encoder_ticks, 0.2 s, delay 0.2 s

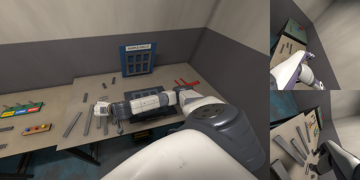R joints 37 44 -70 127 4 -59 10, 486 -84 106, 61 -19 -77, 43 89 12, 19, tips 15 23 125, 15 70 125, 6 44 74, -10 40 66, -21 39 60. L joints 44 25 -22 135 2 -97 130, 572 182 463, 85 -51 -10, -48 -85 20, 96, tips 15 12 123, 21 -106 124, 4 -106 125, -13 -107 122, -28 -104 102. Torso joints 783. Base. Head -37 48. Camera 113 -47 643, 54 -40 -74, -60 -80 0
2472,2554,1255,3499,2094,1381,2162,19,15,23,125,15,70,125,6,44,74,-10,40,66,-21,39,60,2553,2338,1795,3584,2068,941,3522,96,15,12,123,21,-106,124,4,-106,125,-13,-107,122,-28,-104,102,783,0,0,2048,1630,2593

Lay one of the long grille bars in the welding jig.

2458,2505,1180,3419,2013,1385,2126,19,15,23,125,15,70,125,6,43,75,-10,40,66,-21,39,59,2552,2338,1795,3585,2068,942,3522,96,15,12,123,21,-106,124,4,-106,125,-13,-107,122,-28,-104,102,783,0,0,2048,1631,2593
